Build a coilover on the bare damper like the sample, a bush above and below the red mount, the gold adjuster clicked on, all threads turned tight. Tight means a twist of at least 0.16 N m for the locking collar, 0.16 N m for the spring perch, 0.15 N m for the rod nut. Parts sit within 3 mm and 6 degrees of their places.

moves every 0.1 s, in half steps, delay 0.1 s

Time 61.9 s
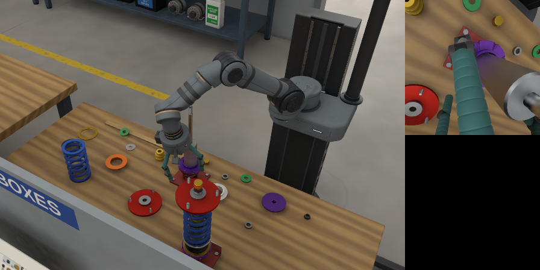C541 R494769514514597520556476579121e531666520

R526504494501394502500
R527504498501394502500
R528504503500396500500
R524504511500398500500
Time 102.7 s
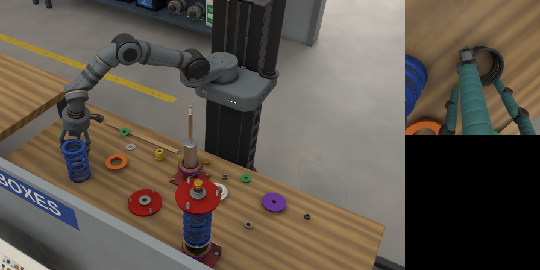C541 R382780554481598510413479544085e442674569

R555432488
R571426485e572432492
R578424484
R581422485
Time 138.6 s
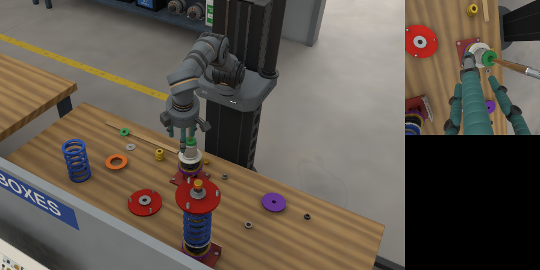C541 R487726505496595530488470595065e514657538

R417544551493472501500
R418544555492474499500e487484544
R424542558490476498504
R429544564490478498500
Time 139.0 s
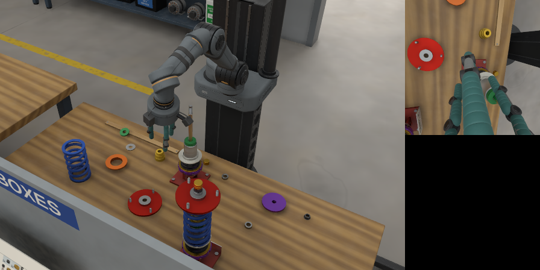C541 R470736517493597523469476592066e510653547

R432544572487480497500
R439542577486484496500
R447538580485488494500
R454540585485490494500
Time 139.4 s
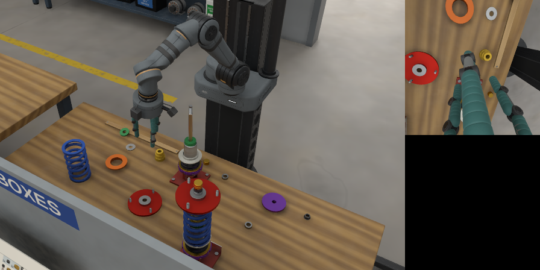C541 R457745534494599512457486589069e505649558

R455540590485490494500
R455540590488488495500
R454542588492484496500
R454544585495482497500
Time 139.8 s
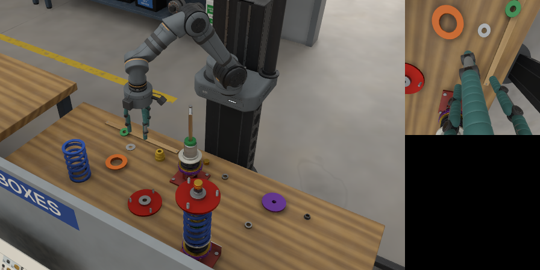C541 R448754553498600502448497585069e496649569

R454544585497480497500
R452544587499478498500
R452544587499478498500e444528539
R452544587500476500500
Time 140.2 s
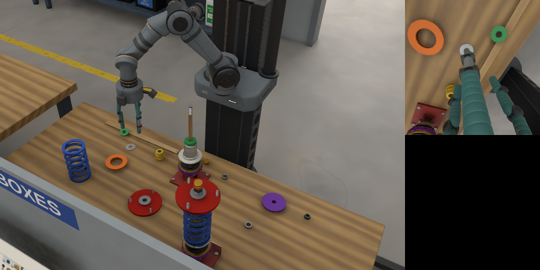C541 R437764571500600500435500576069e483653577

R458540574501478502500
R465532558501482502500
R478520536501488502500
R493506516
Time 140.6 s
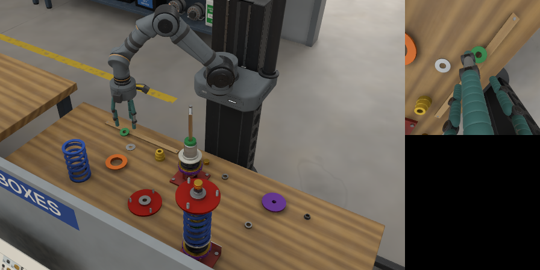C541 R430771584500600500425501566069e474657583

R500500503
hold
hold
R499506498504506499500
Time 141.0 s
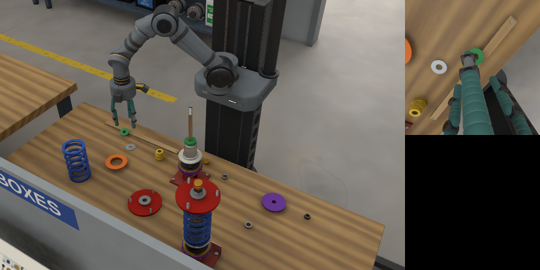C541 R430771584500600500425500566069e474657584

R496512495510514497500
R495520491519520495500
R494526492522524492500
R494528492524526491500
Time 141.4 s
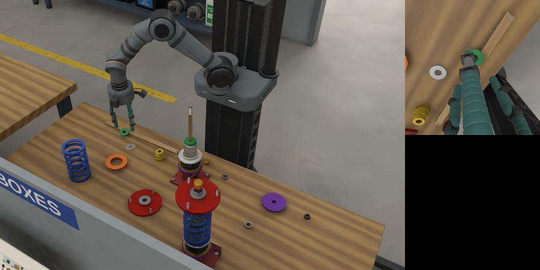C541 R429775583505599512434494575069e470662578

R493526495524528491500
R495526494522524492500
R493526495518520493477
R497532497509512495500
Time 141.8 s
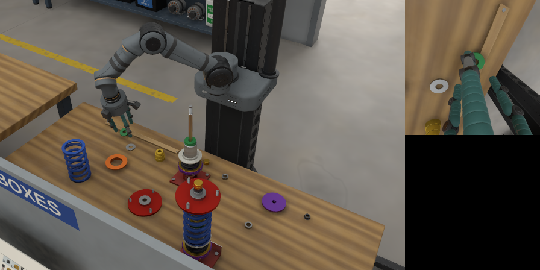C541 R428780582515596526448485584069e461671571

R499534498503506497500
R500522500
hold
hold
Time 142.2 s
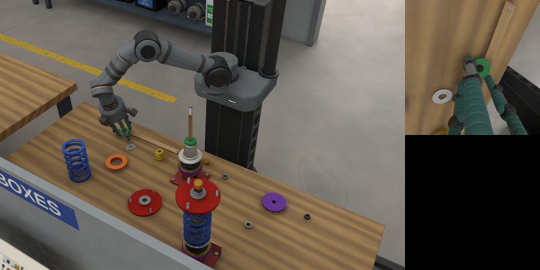C541 R428785582516595527451484586047e459675571

R502504499
hold
hold
R502504499500500500523
hold
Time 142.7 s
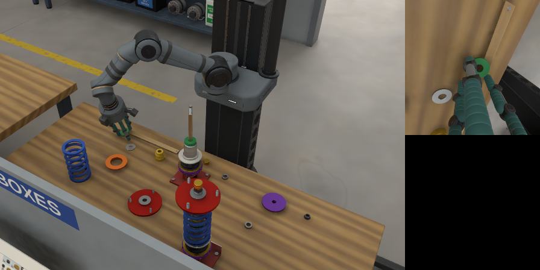C541 R428785582516595527451484586047e459675570

hold
R500502500
hold
hold
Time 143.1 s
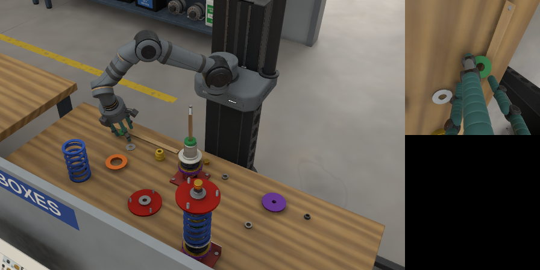C541 R428785582516595527451484586069e459675570

hold
hold
R500478500
R500456500
